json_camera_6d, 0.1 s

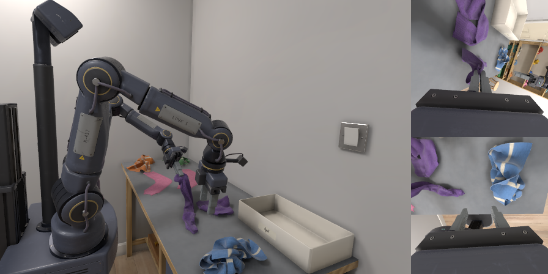R 5 200 715, -13 92 37, 35 39 -85, 55. L -114 171 1071, 42 74 -53, 40 -67 -62, 3. Base. Camera 1231, 4 -99 -14
{"right": {"position": [0.005, 0.200, 0.715], "rotation": [0.927, -0.019, 0.373, 0.351, 0.392, -0.850], "gripper": 0.055}, "left": {"position": [-0.114, 0.171, 1.071], "rotation": [0.815, -0.047, 0.577, 0.401, -0.672, -0.623], "gripper": 0.003}, "base": [0.000, 0.000, 0.000]}

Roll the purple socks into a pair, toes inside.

{"right": {"position": [-0.002, 0.204, 0.725], "rotation": [0.938, -0.013, 0.345, 0.322, 0.393, -0.861], "gripper": 0.055}, "left": {"position": [-0.130, 0.188, 1.090], "rotation": [0.801, -0.050, 0.597, 0.415, -0.673, -0.613], "gripper": 0.000}, "base": [0.000, 0.000, 0.000]}
